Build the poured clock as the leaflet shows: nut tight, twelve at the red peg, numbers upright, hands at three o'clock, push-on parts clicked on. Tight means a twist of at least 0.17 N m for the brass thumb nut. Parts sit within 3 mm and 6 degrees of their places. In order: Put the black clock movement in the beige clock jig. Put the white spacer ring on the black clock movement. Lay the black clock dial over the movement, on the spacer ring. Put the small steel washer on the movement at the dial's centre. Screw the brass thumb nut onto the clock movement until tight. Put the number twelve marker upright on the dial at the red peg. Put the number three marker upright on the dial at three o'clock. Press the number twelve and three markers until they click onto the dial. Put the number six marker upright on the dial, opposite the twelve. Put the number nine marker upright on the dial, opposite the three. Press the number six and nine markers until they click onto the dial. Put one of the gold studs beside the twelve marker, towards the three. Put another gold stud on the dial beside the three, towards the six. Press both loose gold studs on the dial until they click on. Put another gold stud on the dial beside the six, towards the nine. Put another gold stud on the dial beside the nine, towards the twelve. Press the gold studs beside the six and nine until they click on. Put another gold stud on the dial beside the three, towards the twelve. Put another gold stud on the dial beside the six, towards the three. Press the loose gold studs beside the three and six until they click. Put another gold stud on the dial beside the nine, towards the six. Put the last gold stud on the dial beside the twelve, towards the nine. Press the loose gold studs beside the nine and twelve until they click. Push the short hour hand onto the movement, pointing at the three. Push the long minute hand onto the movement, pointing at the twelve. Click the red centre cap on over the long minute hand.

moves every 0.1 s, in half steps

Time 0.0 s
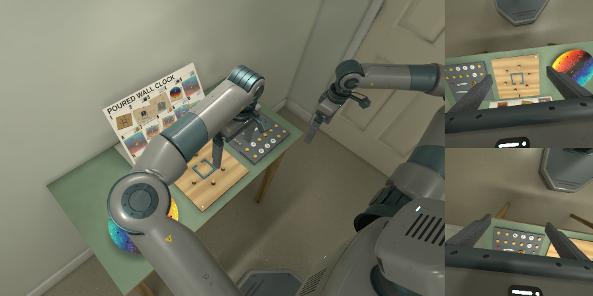C555 R603696410500600500432500427128e686622394 L519673365500600500431500427128e470617296

R501498496 L500498496
B505499500
B515497500
B527494500
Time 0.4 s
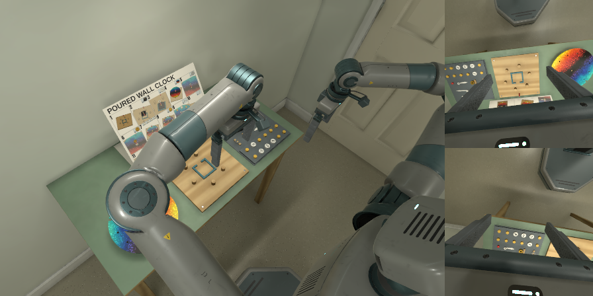C555 R601695412500600500432500427128e685622396 L517672367499600500431500427128e468617298

B532493500
B528494500
B515496500
hold
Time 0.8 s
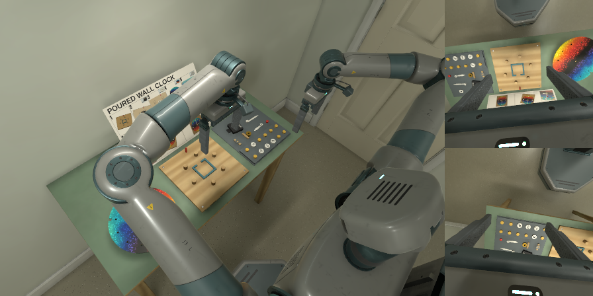C555 R594697422501600499432500427128e678622405 L510674377500600499431499427128e462617307

hold
hold
hold
L493506508
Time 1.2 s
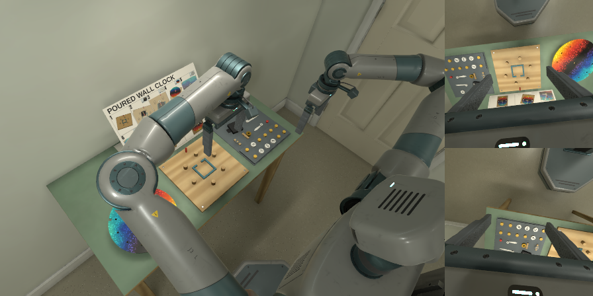C555 R596696420500600500432500427128e679622405 L511672375500600500431500427128e463617307

hold
R501496496
hold
hold
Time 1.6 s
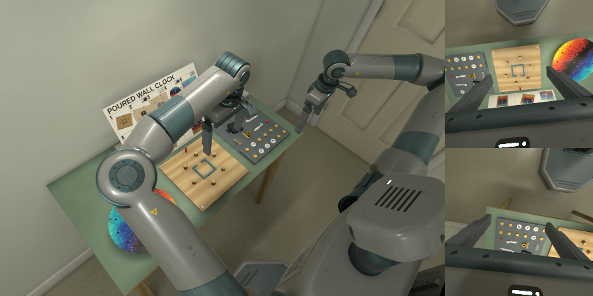C555 R596695421500600500432500427128e679622405 L511672376500600500431500427128e463617307

hold
hold
L488506487500492500460
L476516472500480500460
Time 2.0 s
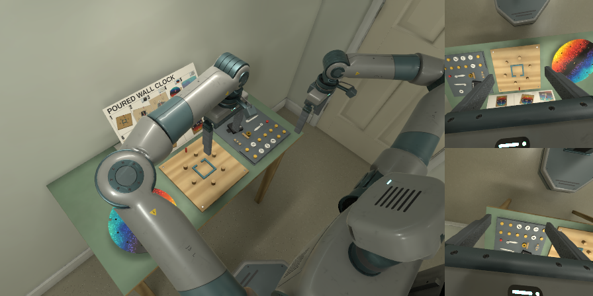C555 R595696421500600500432500427128e679622405 L510673375500600499433499425104e462617307

L451532448500462500460
L430546429500448500500
L413556414500436500500
L406562408500430500500e424522399
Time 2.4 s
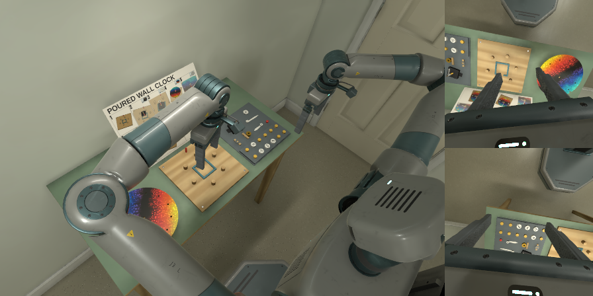C555 R595696421500600500432500427128e679622405 L498682363500600500461500408080e452620295

L403564404500428500500e427524392
L403566404500428500500e434528390
L405566405500426500500e439534388
L403566404498426499500e446536386
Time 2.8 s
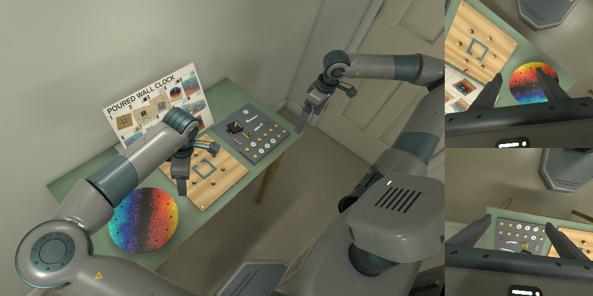C555 R595696421500600500432500427128e679622405 L481694347500600500505500400080e439625275

L403566404498426499500e453536384
L403564404500428500500
L403564404500428500500
L403564404500428500500
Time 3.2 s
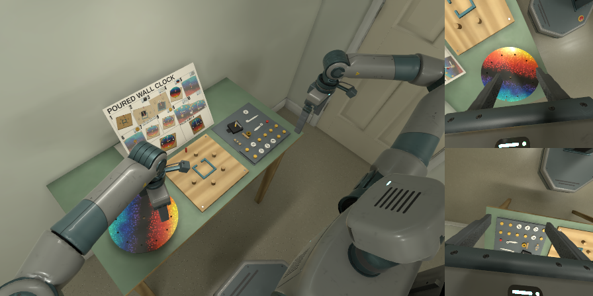C555 R595696421500600500432500427128e679622405 L463706330500600500548500412080e431632254

L403566404500426500500e482542389
L403566404500426500500e488542389
L403566404499426502500e494538389
L405568407499430502500
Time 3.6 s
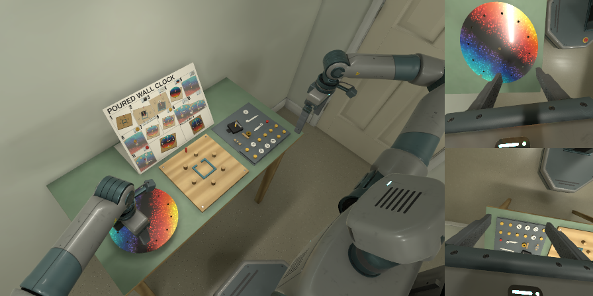C555 R595696421500600500432500427128e679622405 L446718314500600500582500443080e429639233

L419576419499440502500
L438584436500452500500
L463576463500472500500
L484562481
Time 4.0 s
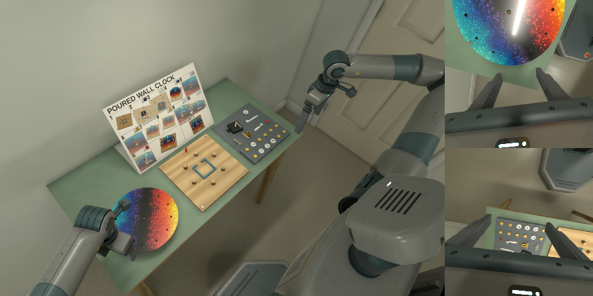C555 R595695420500600500432500427128e679622405 L435732304501600500594499466080e429648220

L496534494
L501514498
hold
hold
hold
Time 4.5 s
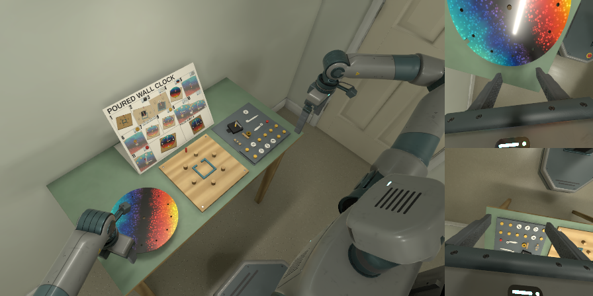C555 R595696421500600500432500427128e679622405 L435735303500600500594500467080e429650220

hold
hold
L503496499
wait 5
R503498499500502500500 L501498498500498500500
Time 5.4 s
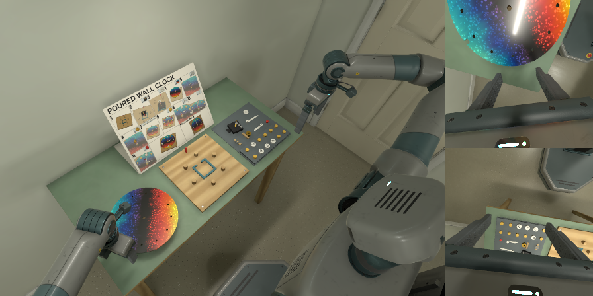C555 R595696421500600500432500427128e679622405 L435735304500600500594500467080e429650220

R506500502499504502500
R507502505499506502500
R508504507499506504500
R509504510499508504500
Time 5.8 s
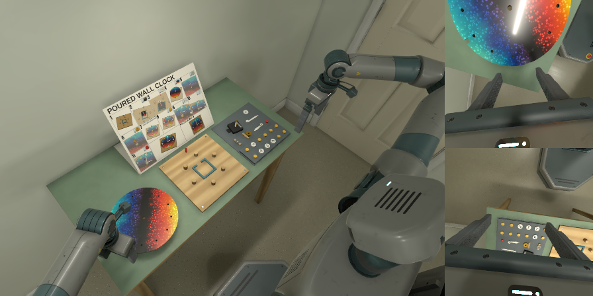C555 R596696422499600499429498429128e680624405 L435735304500600500595500467080e429650220

R511506511498510506500e514522497 L501500498
R512508513498512506500
R512510515498514506500
R512512515496514505500
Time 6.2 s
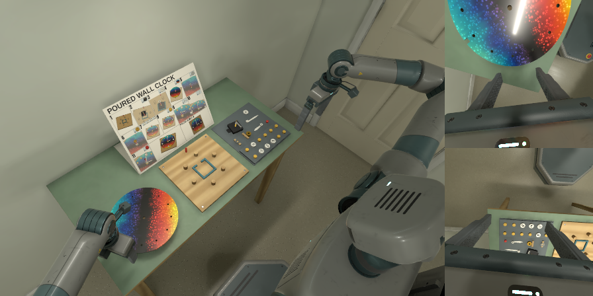C555 R598698425495600498424494435128e683630404 L435735304500600500595500467080e429650220

R511516517495514507500
R509518516495514507500e513550505
R506522517493516508500e513554505
R503524516493516508500e508556507
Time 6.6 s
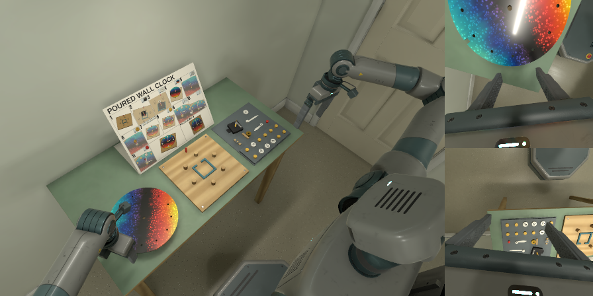C555 R599702428490599494419488443128e686638404 L435735304500600500595500467080e429650220

R498528516493516508500e502564511
R493530514493514506500e496568516
R486532514492512505500e490570520
R481532512492510505500e485574524
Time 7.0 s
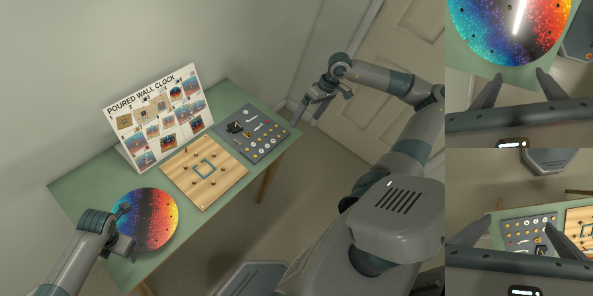C555 R597707431485598490415482451128e687648406 L435735304500600500595500467080e429650220

R474530512490510505500
R466530511492508505500
R460530509492508504500e464566529 Le501500503
R454528509492506504500e458558531
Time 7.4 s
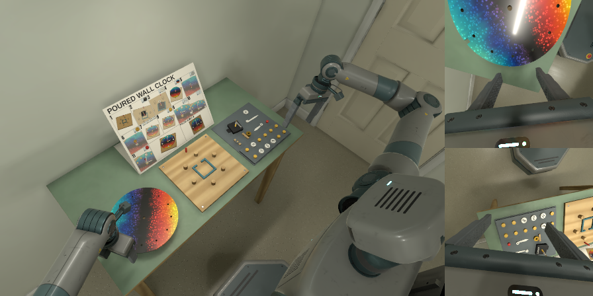C555 R591713433481597485413477457128e682660410 L435735304500600500595500467080e429650220

R448524508493504502500e448548536
R444522507494502500500e444544537
R440518507e437542536
R438512507496500499500e430532538
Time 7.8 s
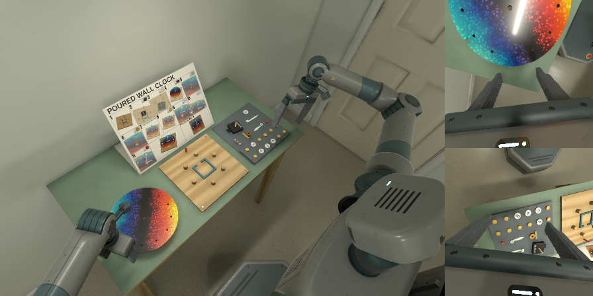C555 R582717435481596482413475458128e673668416 L435735304500600500595500467080e429650220

R436508506499500497500e428524537
R434502505500498496500e424514538
R434498505502496494500e425504536
R434494505504494495500e421498535
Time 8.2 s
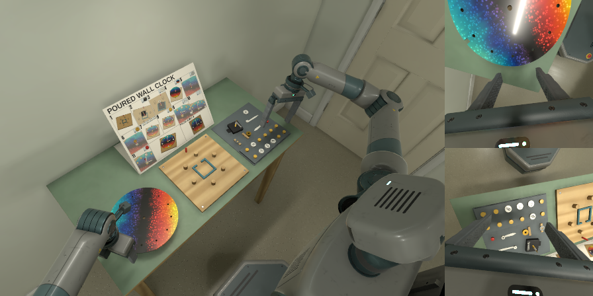C555 R569718437484597481413477457128e660671423 L435735304500600500595500467080e429650220

R436492506507494494500e424490532
R438488507508494495500e423488529
R441484508509494493500e426482526
R446480508509496493500e430474523
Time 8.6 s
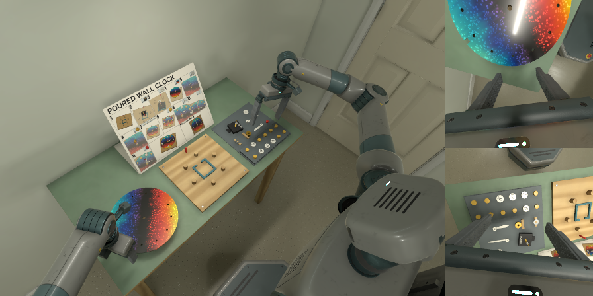C555 R558716438489598484413483453128e648669428 L435735304500600500595500467080e429650220

R450476507511496493500e433472520
R456476509511496493500e436470517
R460474509511496493500e444472513
R464474510511496493500e446466512
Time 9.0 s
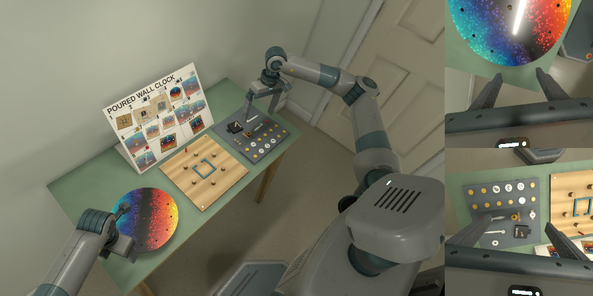C555 R550712440494599490414490450128e637664431 L435735304500600500595500467080e429650220

R469474510511498493500e452468510 Le500494506
R473476509511498493500e457470507
R478476509510500495500e463472503 L501496498
R481480506508498495500e469476503
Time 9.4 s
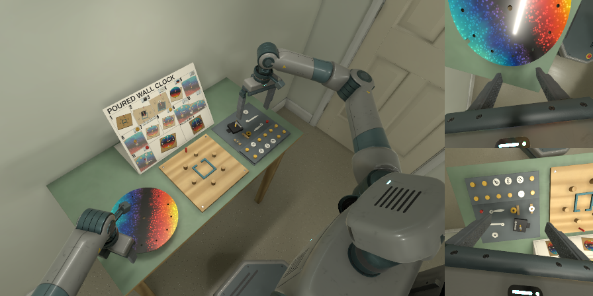C555 R546708442498600496414496449128e630658432 L435735304500600500595500467080e429648220

R486482503508500496500e473482503
R489484502e476482502
R493488502504500500500
R497494501
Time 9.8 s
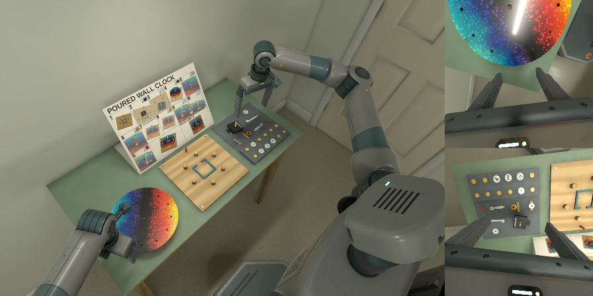C555 R543706443500600500414499449128e627654433 L435735303500600500595500467080e429649220

hold
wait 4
R503496497
hold
hold
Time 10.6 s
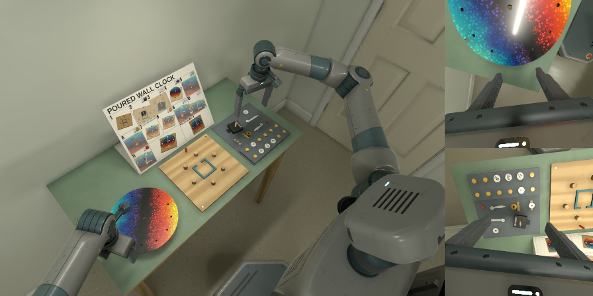C555 R543706443500600500414499449128e627654433 L435735303500600500595500467080e429649220

hold
R500500500501500498460
R493512506501500498460
R484528515500500500460
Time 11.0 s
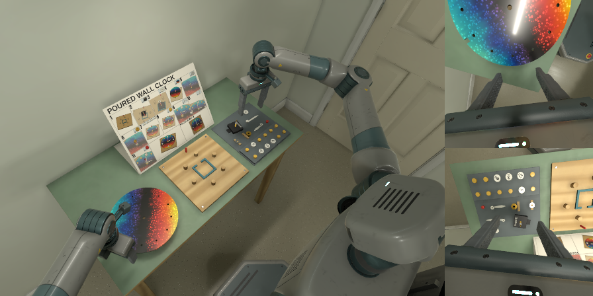C555 R542707443500600500414500449077e626654433 L435735303500600500595500467080e429649220

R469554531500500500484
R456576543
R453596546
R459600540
